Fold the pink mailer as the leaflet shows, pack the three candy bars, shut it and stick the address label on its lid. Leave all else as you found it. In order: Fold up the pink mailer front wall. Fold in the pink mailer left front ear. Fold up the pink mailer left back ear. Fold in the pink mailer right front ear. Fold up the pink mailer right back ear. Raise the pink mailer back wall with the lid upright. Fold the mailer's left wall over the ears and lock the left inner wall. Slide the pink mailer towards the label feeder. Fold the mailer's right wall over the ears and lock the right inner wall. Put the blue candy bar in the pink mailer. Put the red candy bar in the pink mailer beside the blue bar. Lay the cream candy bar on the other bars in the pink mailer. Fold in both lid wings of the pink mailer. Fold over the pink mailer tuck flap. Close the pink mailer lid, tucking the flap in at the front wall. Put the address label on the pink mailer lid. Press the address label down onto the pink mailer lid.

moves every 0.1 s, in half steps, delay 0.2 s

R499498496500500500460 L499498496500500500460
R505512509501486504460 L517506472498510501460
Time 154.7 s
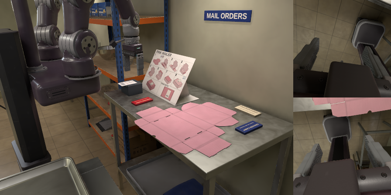C522 R481577508500600499562500422094e457463477 L391593617500600500562500422094e387478577

R514532527502466508470 L543520432494526502460
R523546539505452511500 L563528407492538502460
R526550542507446510500 L567530400490542501460
R526550542509446510500 L567530400490546501475
R523550543512446507500 L565530401492550500500
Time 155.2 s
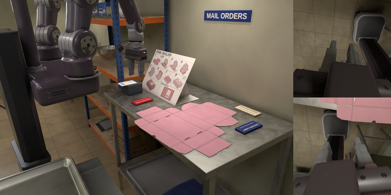C522 R484586516492600500583507445050e466470486 L402598600498600495542497409014e395478574

R521548544516448504500 L563530399494554500500
R520548542516448504500 L561530400496556499500
R522548542517448501500 L560528404496558499500
R522548542519448501500 L559528408498558499500
R523546543520448498500 L556528411499560496500
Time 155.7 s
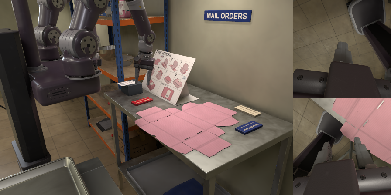C522 R490599528485599507598516491050e476483496 L420607575493600493494493400000e413482566

R523546543520448497500 L557526413498560494500
R520544542521448494500 L555526416500558494500
R520544542523450493500 L555526416502558491500
R520546542523450492500 L557528415503558489500
R520544542522450490500e511534511 L559528415503556489500e531530419
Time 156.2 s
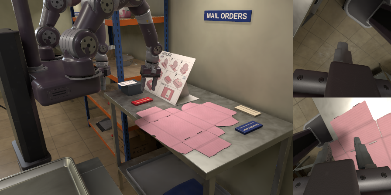C522 R496612540481597516591511539050e483497502 L435614552494600497443494418000e431488550

R515532531518462491500e512526513 L545520438502542491500e511522437
R506514515 L521506471502520493500
Re499510496
hold
L500498500500500500500
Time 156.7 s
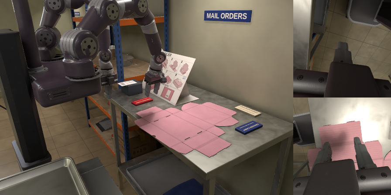C522 R499619546481596522578501562050e486505505 L444619539500600500422500438000e436493537

hold
hold
hold
hold
R497496497 L498496499
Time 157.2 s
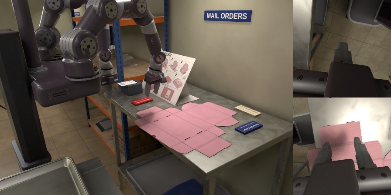C522 R499619546481596523578501562050e485505505 L445619539500600500422500438000e436493537

hold
R498498499 L498498499
hold
hold
B500499500
B500493500
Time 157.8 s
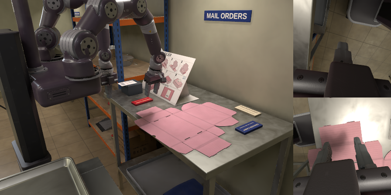C522 R499619546481596523578501562050e485505505 L444619539500600500422500438000e436492537

B501485499
B501484499
hold
hold
B500499500
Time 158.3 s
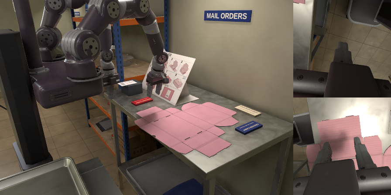C522 R504619541481595523579501562050e489505501 L449619534499600500422500438000e439492533

B500498500
B500497500
B500496500
B501494500
B501494499
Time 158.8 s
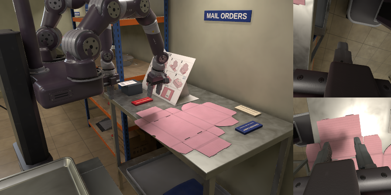C522 R503619541482596523579501562050e490505500 L448619535500600500422500438000e440492532

B500493499
B500493500
B501492500
B501491500
B500490499
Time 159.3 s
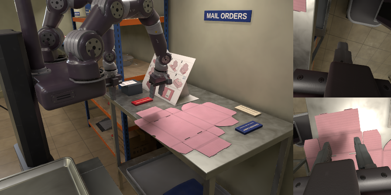C522 R506619538481596523579501562050e492505497 L451619532500600500422500438000e442492530

B500490499
B501490499
B501490500
B501489500
B500489500
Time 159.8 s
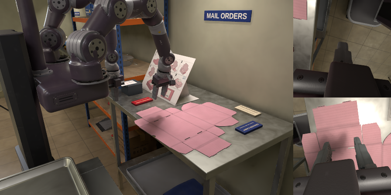C522 R510619534481596523579501562050e496505493 L455619527500600500421500438000e446492526

B500489499
B501489499
B501489499
B501489500
B500490500
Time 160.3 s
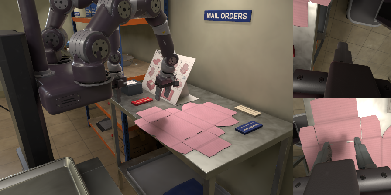C522 R514619529482596523579501561050e500505488 L459619523500600500421500438000e450492521

B500490499
B501490499
B501491500
B500492500
B500492499
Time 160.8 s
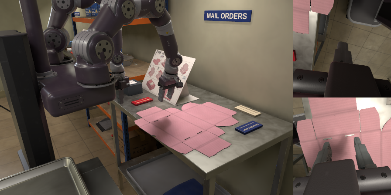C522 R517619525482596523579501561050e503505484 L463619519500600500421500438000e454492517

B501493499
B501494500
B500494500
B500495500
B500496500
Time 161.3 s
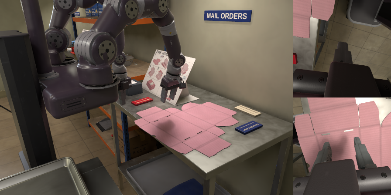C522 R520619522482596523579501561050e506505481 L465619516500600500421500439000e456492514

B500497500
hold
hold
hold
hold
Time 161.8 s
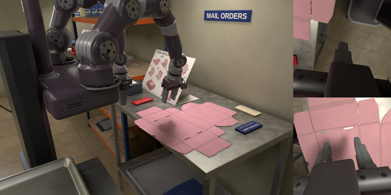C522 R521619521482596523579501561050e506505480 L466619515500600500421500439000e457492513

hold
hold
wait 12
B501500498
B508502488
B518503475
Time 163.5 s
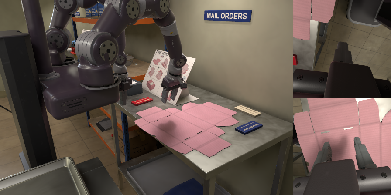C522 R521619521482596523579501561050e507505480 L466619515500600500421500439000e457492513

B524504467
B520504474
hold
hold
hold
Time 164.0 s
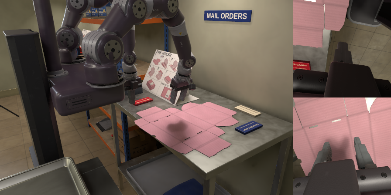C522 R534620520483596524584501554050e514505479 L478619519499600499416499445000e468492517

hold
hold
hold
hold
hold
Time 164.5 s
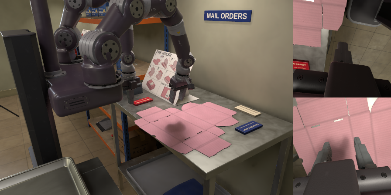C522 R531619519484596524584501555050e514505479 L476619517500600500416500445000e467492516

hold
hold
R508528475497498497500 L509512474
R522560452492496494500 L524526452500498500500
R529574442490494494500 L531532439
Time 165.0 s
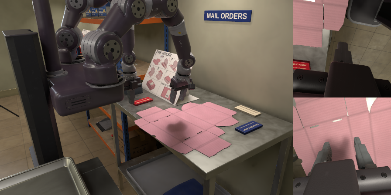C522 R532621517484596523584500555050e515507479 L477620516500600500416500445000e468493515

R529574442492494494500 L533532439500496500500
R525572441492494492500 L531530439
R522568444492494492500 L528530438499498498500
R513546465e513532494 L531528439499498498500e507536450
R503524487497500497500 L531530439499498498500
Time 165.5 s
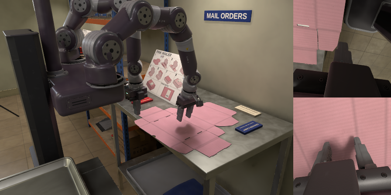C522 R540641503488598515580501560050e522521476 L485629500500600500418499443000e475503501

R498514499498500499500 L531530439499498498500
R498512501 L531530439499496498500
R498514501 L529530440
R498516501 L526528445499498498500
L517518466
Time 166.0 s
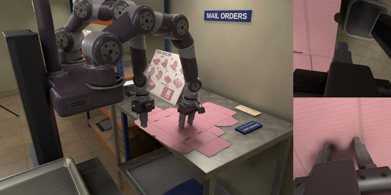C522 R540645501489598513580501560050e524525476 L493637484500600500419500441000e477512489

R498516501 L509506487
hold
hold
L501500502
hold
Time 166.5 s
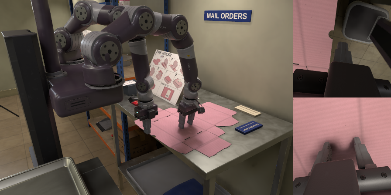C522 R540645501489599513580501560050e524525476 L495639479501600500419501441000e477515486

L502500501
L503500503
L503500503
hold
hold
hold
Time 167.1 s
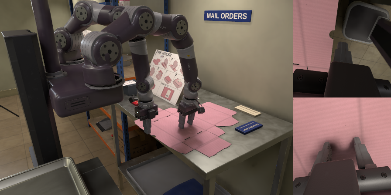C522 R540645501489599513580501560050e524525476 L496640480501600500419501441000e478516486

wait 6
L501502496497500490500
L501506502498502480500
L499508504499502473500
L497508505498502469500e427522535
L495512504495502468500
L499528498495502474500
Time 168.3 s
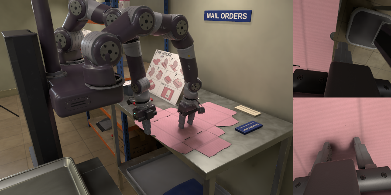C522 R540645501489599513580501560050e524525476 L496641480516599499420512441000e465519489

L502540499
L510534507
L516518514
L518492514e501498512
L516472512e488484516
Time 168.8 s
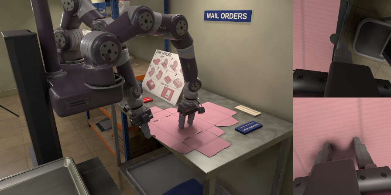C522 R540645501489599513580501560050e524525476 L498647481529596497422522442000e458528493

L515460510499500498500e591434476
L515456510e579432480
L521458502e552444494
L528448496e523450508
L535440505e505452519
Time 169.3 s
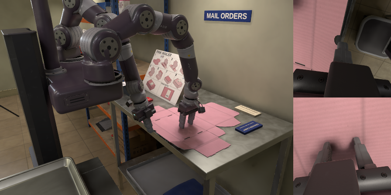C522 R541645501489599513580501560049e524525476 L500642486528596501422523442000e463521493

L536460519e502472520
L537478527503500495500e501490518
L542484532507500490500
L539496535514498484500
L534502538523496479500
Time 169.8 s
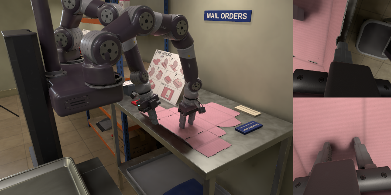C522 R541645501490599513580500560049e524525476 L508631489530595498422523442000e464513498

L523508537529496479500
L518512534532494481500
L516516533535490484500
L514522534535488486500
L514528534531490485500
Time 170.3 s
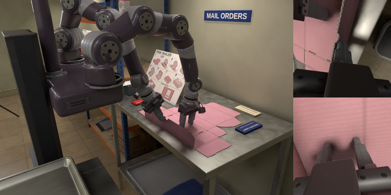C522 R541645501490599513580500560049e524525476 L515632497545587519430548447000e461521494

L512530534522494483500
L507522523513498488500e505536495
L495508512e511508495
L467488501498500507500
L441474496492500515500
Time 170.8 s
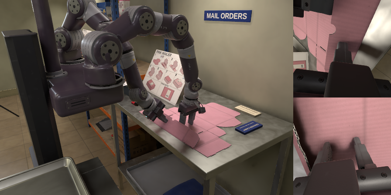C522 R541645501490599513580500560049e524525476 L518637503553575538440566455000e463530490

L430474495487502520500
L431480497485506521500
L434492500484508523500
L434500502480510526500e474470534
L433502504481508528500e467478538
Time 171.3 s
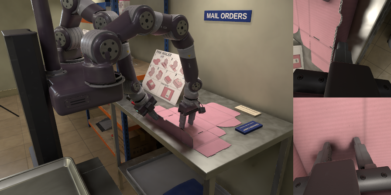C522 R541645501490599513580500560049e524525476 L503632501544585529430552452000e457517493

L432502509481506528540e472482539
L434504517479502529540e488482539
L434504525479498529540
L438504530481496530540
L437504534485494529533
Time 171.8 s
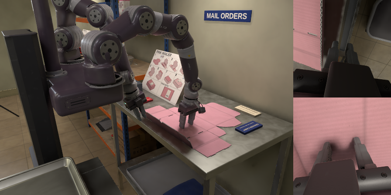C522 R541645501490599513580500560049e524525476 L486633504522597510418524449042e452511504

L439504536490490524500
L445504532494488516500e635492537
L464502520498492509500e510500520
L480508510e594506515
L488506503500498500500e595504506
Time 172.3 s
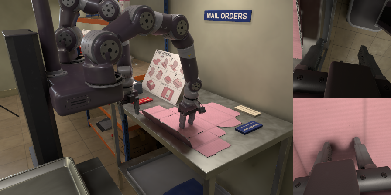C522 R541645501490599513580501560049e524525476 L473633512501600501419502442075e462507512

Le609494503
Le611498504
Le609498505
Le609498505
hold
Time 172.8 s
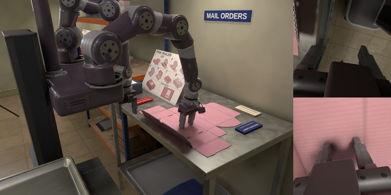C522 R541645501490599513580500560049e524525476 L471634513502600501419502441075e460508512

hold
L515502515500502500500
L529502529500506500500
L535504536498508501500
L535504536498506501500
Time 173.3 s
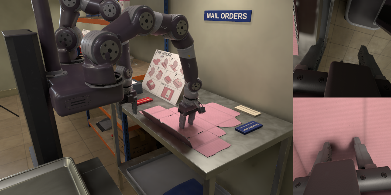C522 R541645501490599513580500560049e524525476 L473635515502600501419502442075e464509515

L534502534500504500500
L537500529
L542498524502502499500
L546500516
L548500507
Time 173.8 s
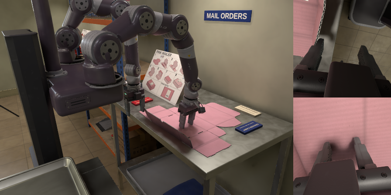C522 R541645501490599513580500560049e524525476 L482635524501600500416501445075e474509523

L549500497
L546498487
L543498482
L529498486
L514498492
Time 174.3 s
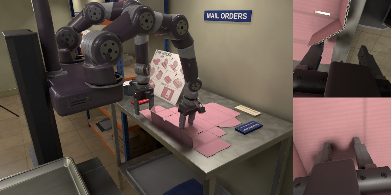C522 R541645501490599513580501560049e524525476 L494635524501600501416501446075e486509522

hold
hold
hold
hold
L502500499
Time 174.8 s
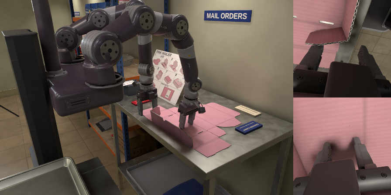C522 R541645501490599513580501560049e524525476 L497635523501600501416501446075e487509521

hold
L502498499
L501498502499500498500
L501500502
hold
L500500500500500500480
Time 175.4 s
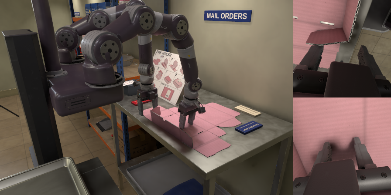C522 R541645501490599513580501560049e524525476 L497635523502600500416502446075e486509521

L510498491
L518500476502500499500
L527500463
L529500456
L536500457501500502471
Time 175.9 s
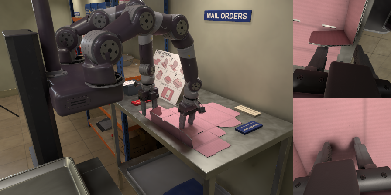C522 R541645501490599513580501560049e524525476 L500635520503600501416503445055e488509517

L537500462
L540502474501500502481
L525504487
Le481516491
Le477516492
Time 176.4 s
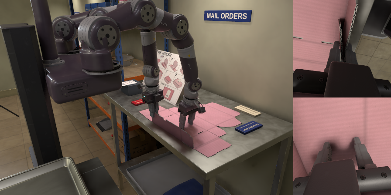C522 R541645501490599513580500560049e524525477 L506634511505600499416504445009e491509511

L510506497504500505531e475514492
Le475516492
L510504497e475514492
L510502499504500505500e475512492
L510494499e473504493
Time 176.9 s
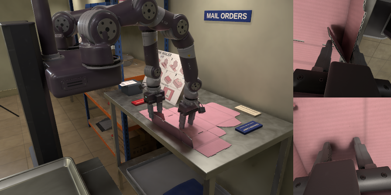C522 R541645501490599513580501560049e524525477 L506635510505600499416503445040e491509511

L509460502e463474496
L509426510504500505460e450442500
L509424531e449446517
L513446554e455468531
L520476578
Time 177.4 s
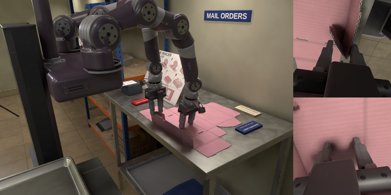C522 R541645501490599513580501560050e524525477 L508626511504600498416502446007e487500514

L530494591e481518549
L531506595e482534547
L530512598e479542543
L536518604e483552544
L549534630e488576560
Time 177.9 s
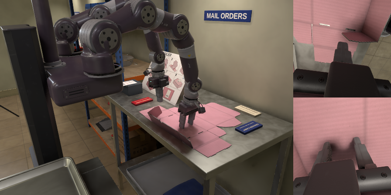C522 R541645501490599513580501560050e524525476 L514622530506600495416502446000e486500527

L565558663e493610579
L581582693e496648597
L600608723e497688613
L613630747e496724626
L617636752e497732628
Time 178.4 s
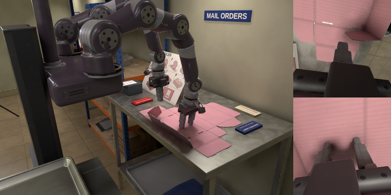C522 R541645501490599513580501560050e524525476 L513621530506600496416503446000e486500527

L617636754e497734630
Le497734630
Le497734630
R500500500500500500500 L500500500500500500500
hold
hold
R496500499
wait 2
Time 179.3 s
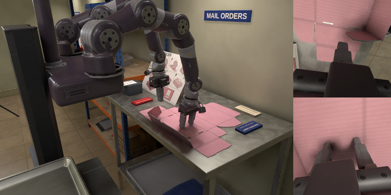C522 R541645501490599513580501560050e524524476 L514622530506600496416503446000e486499527

L500498500
L507500502499500496500
L516500504500500492500
L524500506501500489500
L534500511502500485500
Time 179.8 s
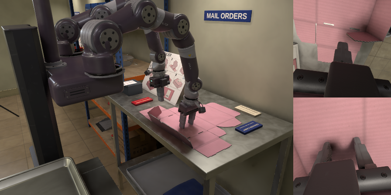C522 R541645501490599513580501560050e524524476 L516622530508600496416505446000e486500527

L540500518501500483500
L547500526505500482500
L551498533509498481500
L549498542513498480500
L546496553517496481500
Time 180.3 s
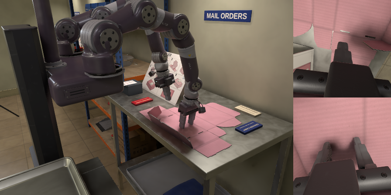C522 R541645501490599513580501560050e524524476 L527622536523597500418519446000e486502529

L539496564520496484500
L530498570522494490500
L516500572524492497500
L503502570524492506500
L486508562520492513500
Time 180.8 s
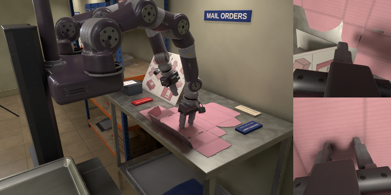C522 R541645501489599513580501560050e524524476 L537621553533592518424538448000e487506533

L478510554513492517500
L468514540508492521500
L463514525502494522500
L463516510494496523500
L466518497487498520500
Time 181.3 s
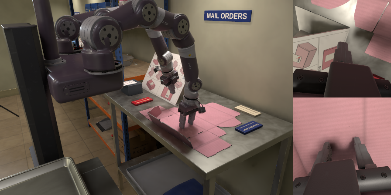C522 R541645501490599513580501560050e524524476 L530625566516594529422530446000e487511536

L473516487484500517500
L479514479481502514500
L486510473478504510500
L492508471479504506500
L496506472480504503500
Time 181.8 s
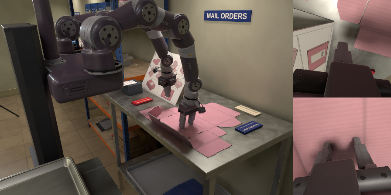C522 R541645501490599513580501560050e524524477 L524629562502599514418509443000e486515539

L497504476484504502500
L500502484487504499500
L501500489491502498500
hold
hold
